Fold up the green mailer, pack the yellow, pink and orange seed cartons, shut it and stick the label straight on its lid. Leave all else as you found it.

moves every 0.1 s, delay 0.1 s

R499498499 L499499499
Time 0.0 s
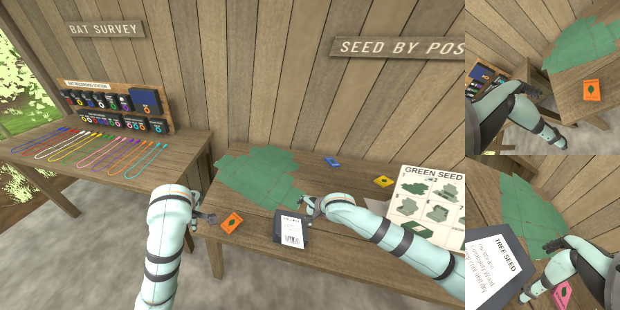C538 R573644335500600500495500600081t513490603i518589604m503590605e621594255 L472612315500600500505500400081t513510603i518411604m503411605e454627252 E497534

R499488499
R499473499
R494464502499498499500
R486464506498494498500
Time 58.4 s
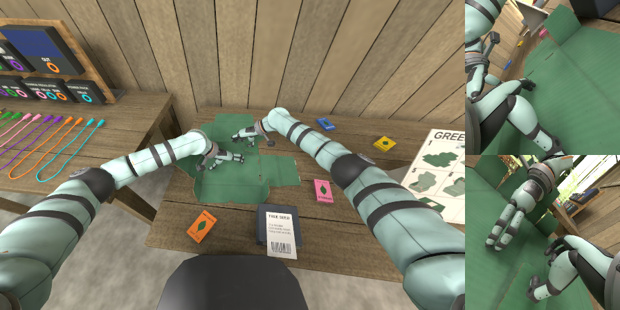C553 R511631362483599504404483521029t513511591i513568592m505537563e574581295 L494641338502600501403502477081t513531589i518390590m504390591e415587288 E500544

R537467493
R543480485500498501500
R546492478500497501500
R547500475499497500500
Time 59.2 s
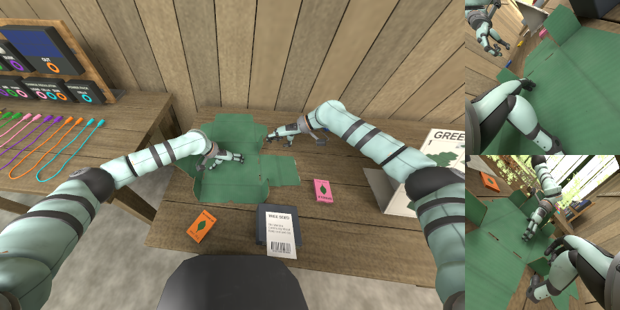C553 R547619347483599504403483515029t513511591i513568592m505537563e608575279 L494641338502600501403502477081t513531589i518390590m503390591e415587288 E500544

R538521474499498501500
R531533477
R520532483 Lt500499501
R509516492
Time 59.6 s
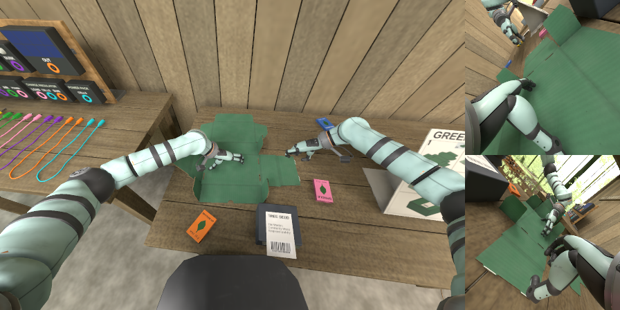C553 R563629336482598503402482513029t513511591i513568592m505537563e617577267 L494641338502600501403502477081t513531589i518390590m503390591e415587288 E500544

hold
hold
Lm501513507
hold
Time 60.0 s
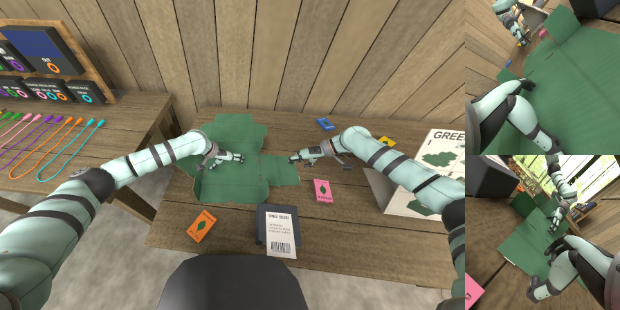C553 R566633334482598502402482513029t513511591i513568592m505537563e618579265 L494641338502600501403502477081t513531589i518390590m503390591e415587288 E500544

R497504500
R494512501
R493517501
R494516501500499499500
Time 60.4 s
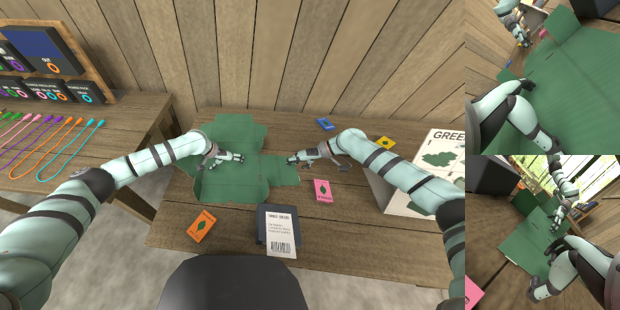C553 R564636334482598502402482513029t513511591i513568592m505537563e617581266 L494641338502600501403502477081t513531589i518390590m504390591e415587288 E500544

R493510500
R492504500 Lm500512507
R492500500 Lt501499501
R494500500t500501500
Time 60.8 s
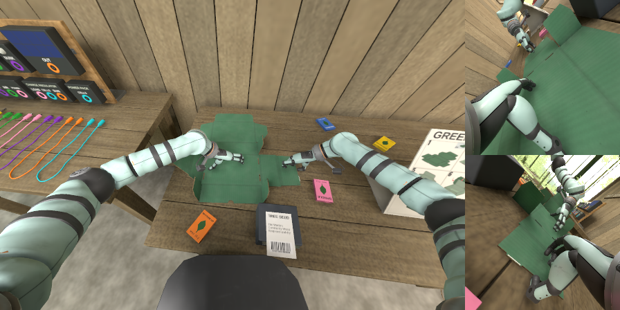C553 R561640334483599502402483512029t513511591i513568592m505537563e615583267 L494641338502600501403502477081t513531589i518390590m503390591e415587288 E500544

R497498500500500502500
R498493500501500505500
R498488500501500508500 Lt502499501
R497483500501500512500
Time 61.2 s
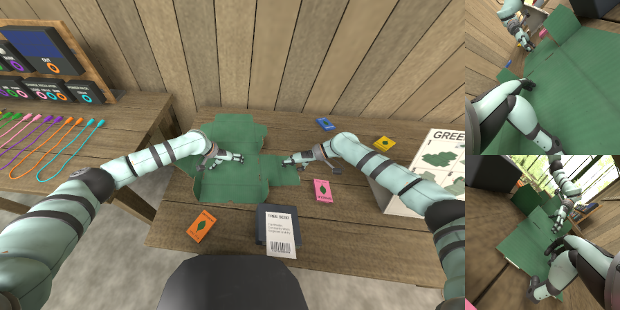C553 R561638334479598503403478512030t513510591i513568592m505537563e614584266 L494641338502600501403502477081t513531589i518390590m503390591e414587288 E500544

R495481500502500516500t499502499
R493480501502500518500 Lt502499501
R488479500502500516500t499504499 Lm501511507
R482480500501500510500t499504499e495510497
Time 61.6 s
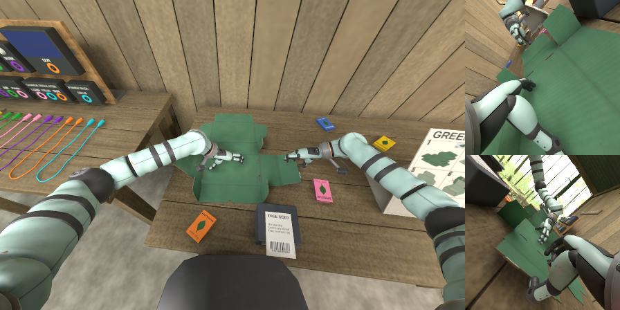C553 R559630334457590505411457511031t513509591i513568592m505537563e615586264 L493641338502600502403502477081t514531589i518390590m503390591e414587288 E500544

R476483501500500506500t499504499 Lt503499501
R469487502t500504499
R467489502
R472484502 Lm501511507
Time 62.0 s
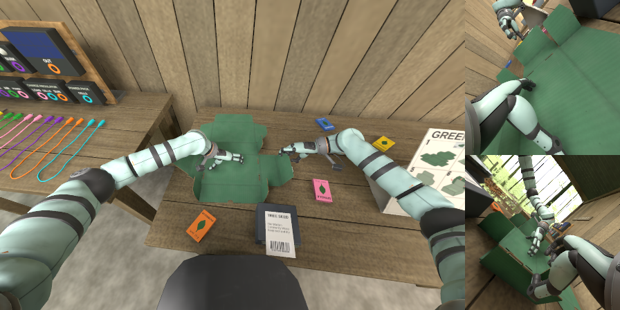C553 R548621335451587506414451511026t513514590i513568592m505537563e613588265 L493642339502600501403502477081t514531589i518390590m503389591e415587289 E500544

R477478502
R479475500t500498501
R477477499
R473481500t500498501
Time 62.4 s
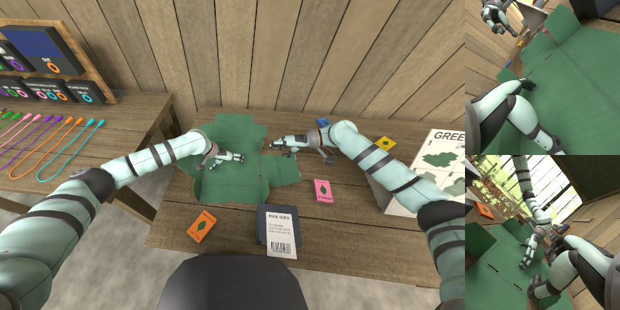C553 R539612335451587506414450511027t513513590i513568592m505537563e613586267 L494641338502600501403502477081t515531589i518390590m504389591e415587288 E500544

R466487502
R456496502t500499500e483501519
R453503502500500498500e479501521 Lm500511507
R458510501500500493500
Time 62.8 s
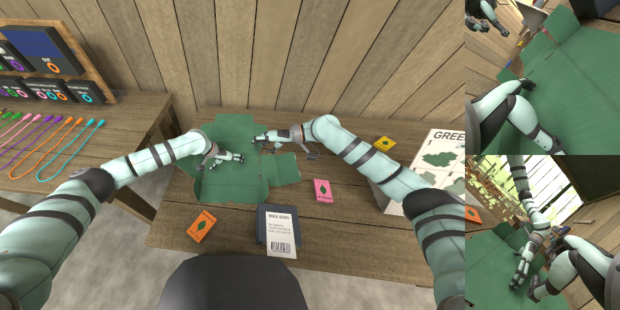C553 R522609335451587506414451511029t513511591i513568592m505537563e608585273 L494641338502600501403502477081t514531589i518390590m504389591e415587288 E500544

R465517501499500490500
R474522501499500489500
R489512500499500491500
R511487499
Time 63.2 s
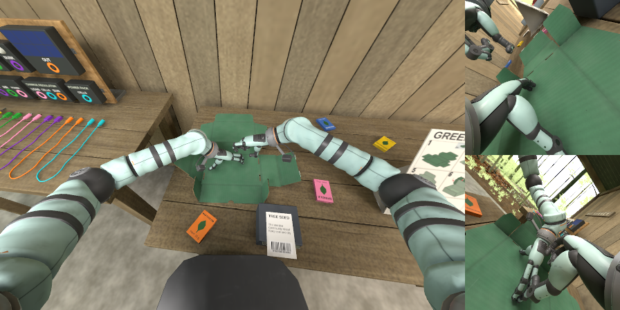C553 R509617336464593504407464511029t513511591i513568592m505537563e599584282 L494641338502600501403502477081t514531589i518390590m504389591e415587288 E500544

R528471495500501497500 Lm499511507
R533468488499500493500
R533471482498500489500
R531475477498500487500
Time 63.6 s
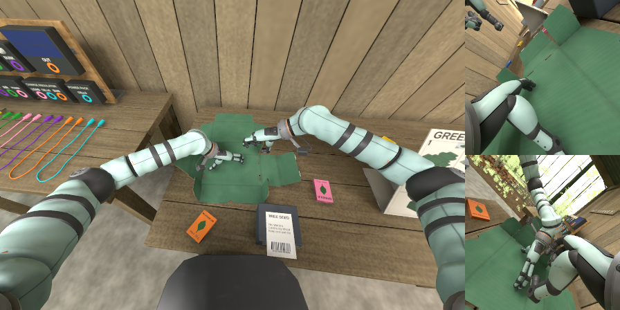C553 R521606332473596504405473512029t513511591i513568592m505537563e606575281 L494641338502600501403502477081t514531589i518390590m503389591e415587288 E500544

R525482479498499488500
R513491489498499493500
hold
hold
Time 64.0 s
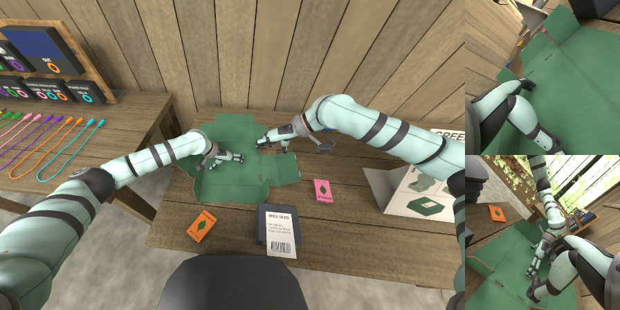C553 R530600325486599502402486512029t513511591i513568592m505537563e614563278 L494641338502600501403502477081t514531589i518390590m503389591e415587289 E500544

R499499501500500500500
R500499500
hold
R510500504
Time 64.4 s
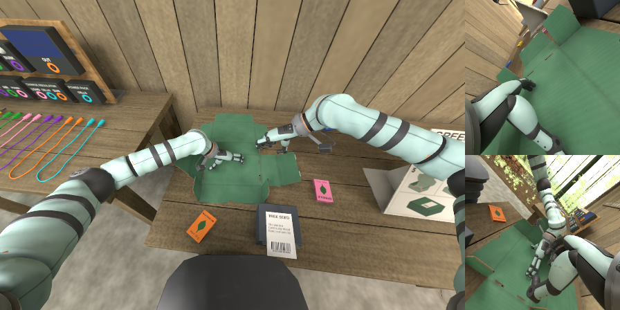C553 R530600325486599502402486512029t513511591i513568592m505537563e614563278 L494641338502600501403502477081t514531589i518390590m503389591e415587288 E500544

R529501514500500502500
R544504519
R549509518500500502500 Lt502499500
R548515514
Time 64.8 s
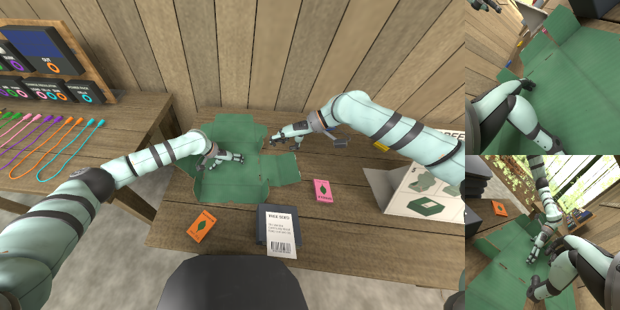C553 R544601331484599502402484512029t513511591i513568592m505537563e618564274 L494641338502600501403502477081t514531589i518390590m503389591e415587288 E500544

R545524508 Lm500511506
R538533503500500500500 Lt503499501
R529541500e502515491
R518546500
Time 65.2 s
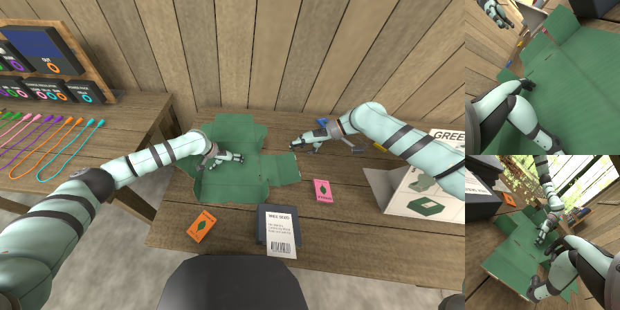C553 R564616334482598502402482512029t513511591i513568592m505537563e621570266 L494641338502600501403502477081t514531588i518390590m503390590e415587288 E500544

R507550500
R499545500 Lt503499501
R494533500
R492521500 Lm500511507
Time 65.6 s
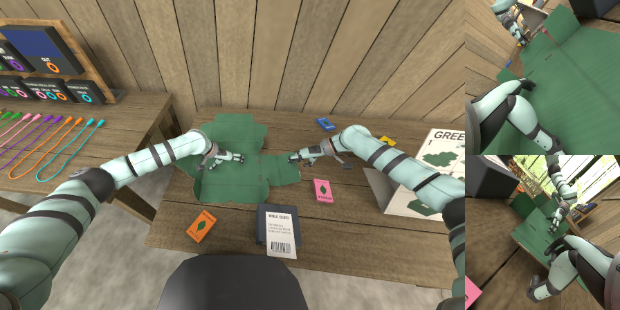C553 R565635334482598502402482512029t513511591i513568592m505537562e617580266 L494641338502600501403502477081t515531588i518390590m504390590e415587288 E500544

R493515500
R494510500
R492504500 Lm500511507
R492500500
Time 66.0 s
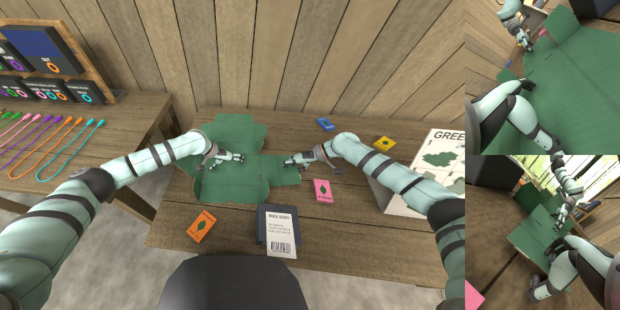C553 R562640334483598502402482512029t513511591i513568591m505537563e615583267 L494641338502600501403502477081t515531588i518390590m503389590e415587288 E500544

R494500500
R497498500500500501500
R499493500501500504500
R499487500501500508500
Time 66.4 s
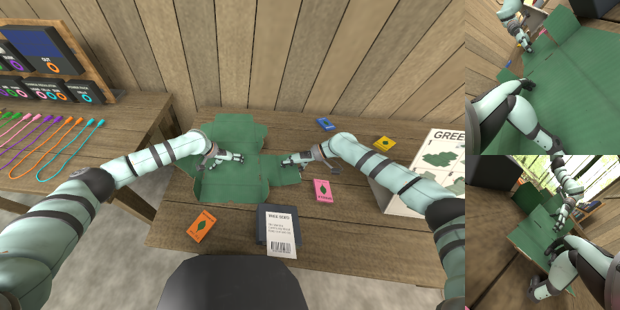C553 R560639334480598503403480512029t513511591i513568592m505537563e615583266 L494641338502600501403502477081t515531588i518390590m504389590e415587288 E500544

R499482500501500512500
R497480500502500515500 Lt503499502
R495480500502500517500
R492480501502500516500 Lt502499502
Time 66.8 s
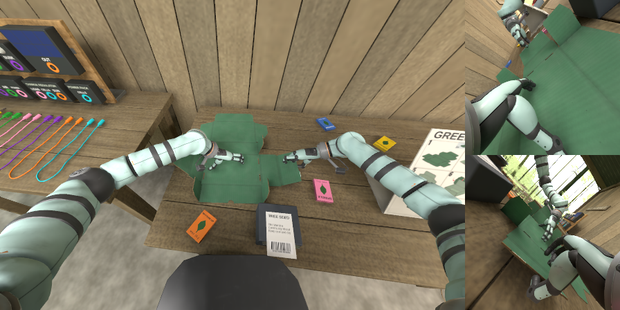C553 R559632334463593505408463511029t513511591i513568592m505537563e616585264 L494641338502600501403502477081t515531588i518390590m504389591e415587288 E500544

R489482501501500512500e494513496
R487483500500500507500e493513497 Lt502499501
R486483500e495507500 Lt502499501
R485482501e498499503
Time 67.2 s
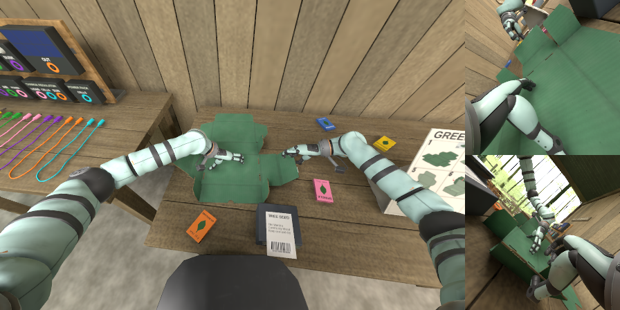C553 R554623334449586506415449511029t513511591i513568592m505537563e614589262 L494641338501600501403502477081t515531589i518390590m504389591e415587288 E500544

R483480501500500499500 Lt501499501
R481479501
R480481501500500499500
R480483500
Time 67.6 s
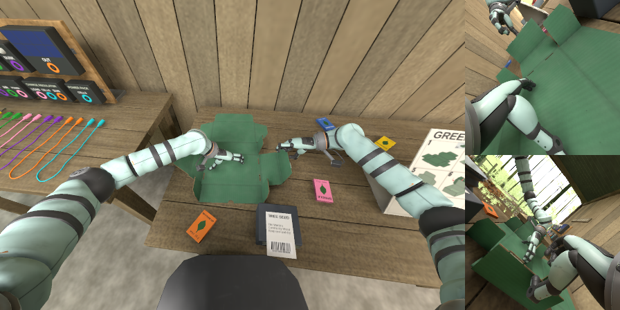C553 R546615334450587506414450511029t513511591i513568592m505537563e614588264 L494641338501600501403502477081t514531589i518390590m504389590e415587288 E500544

R478484501
R476487501
R474489501
R468493501 Lt501499500m499511507
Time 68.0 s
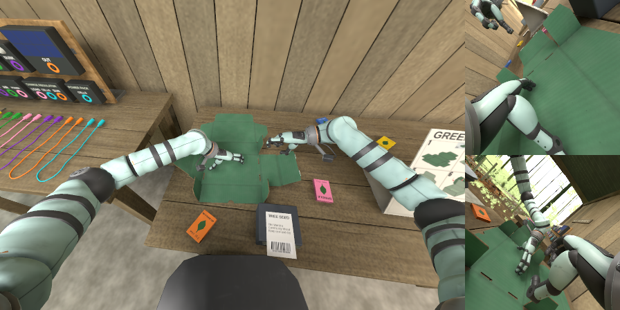C553 R536609335451587506414450511029t513511591i513568592m505537563e612586268 L494641338501600501403502477081t514531589i518390590m504389590e415587288 E500544

R457498502
R453504502500500498500
R457511502499500494500e479498521
R465517501499501490500 Lt502499501
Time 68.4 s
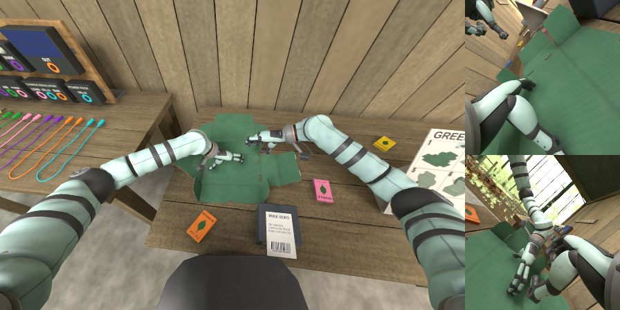C553 R518610335453588505412453510029t513511591i513568592m505537563e605588275 L494641338502600501403502477081t514531588i518390590m503389590e415587288 E500544

R474522501499501489500
R490513501499500491500 Lt503499501
R512488499
R528470495500500497500
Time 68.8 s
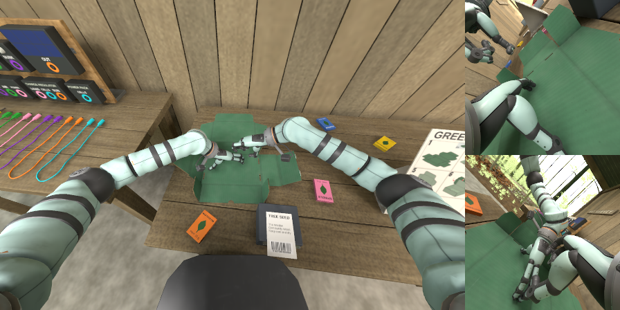C553 R510616335466594504407466512029t513511591i513568592m505537563e598585282 L494641338502600501403502477081t515531588i518390590m503389590e415587288 E500544

R533468488499500493500
R533471482498500489500
R532474477498500486500
R525482479498499488500 Lm500511508
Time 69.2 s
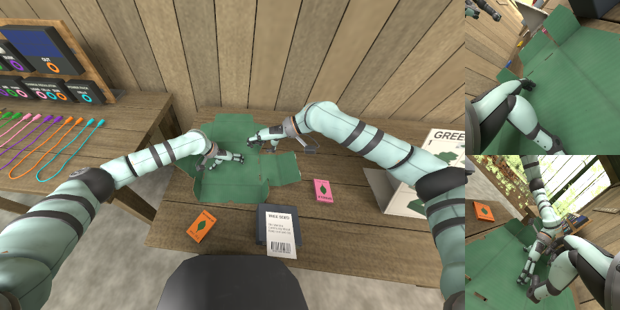C553 R526601328481598503403481513029t513511591i513568592m505537563e612569278 L494641338502600501403502477081t515531588i518390590m503389590e415587288 E500544

R512491489498499494500
Lt503499502
hold
hold
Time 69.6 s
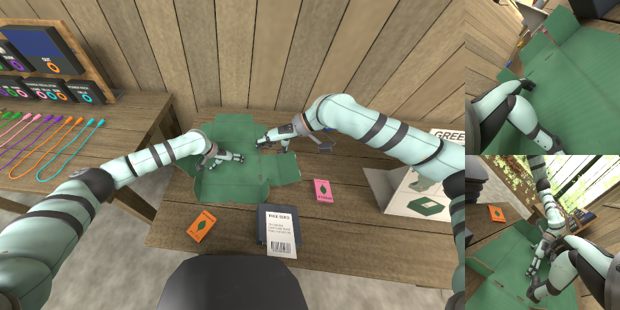C553 R530599325486599502402486512029t513511591i513568592m505537563e614565277 L494641338502600502403502477081t515531588i518390590m503389591e415587288 E500544

Lt502499501m500511506
Lt501499501
R501499500
hold
Lt501499501
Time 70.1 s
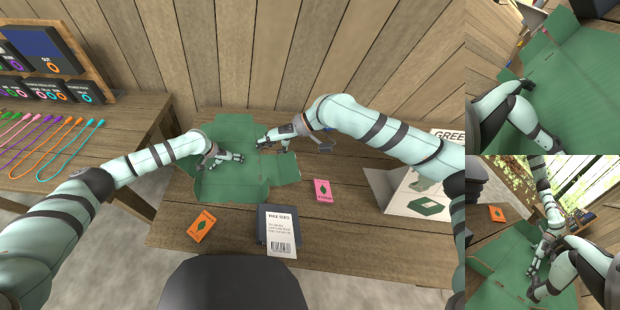C553 R530599325486599502402486512029t513511591i513568592m505537563e614565277 L494641338502600501403502477081t515531589i518390590m504389591e415587288 E500544

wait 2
R521500510500500501500 Lt501499501
R542502519
R550507520500500502500
R549512516501500502500 Lt500499501m499512506
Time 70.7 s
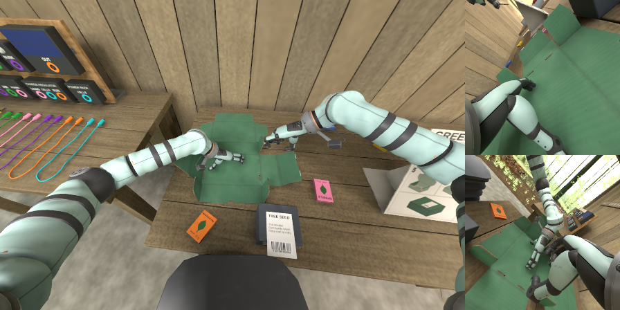C553 R539600329485599502402485512029t513511591i513568592m505537563e617565274 L494641338502600501403502477081t515531589i518390590m504389591e415587288 E500544

R546520510
R542529504500500500500
R533538501
R523545500
